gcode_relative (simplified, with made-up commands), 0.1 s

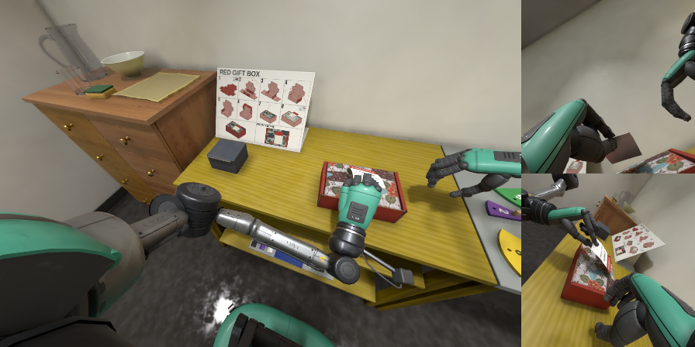R 578 -271 839, 5 20 -98, 24 95 20, 36, tips 15 22 124, 21 72 126, 4 72 125, -12 73 121, -27 75 109. L 522 -96 858, 94 -17 -29, -31 -7 -95, 0, tips 15 -38 125, 17 -50 125, 6 -43 69, -10 -41 61, -21 -40 55. Base. Camera 169 32 1222, 60 30 -74, 37 -92 -8

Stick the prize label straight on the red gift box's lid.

T1 G91 G1 X0.0 Y0.0 Z0.0 A0.0 B0.0 C0.0 S35.9
T2 G91 G1 X2.1 Y0.4 Z-9.1 A-0.1 B-0.6 C0.1 S0.5
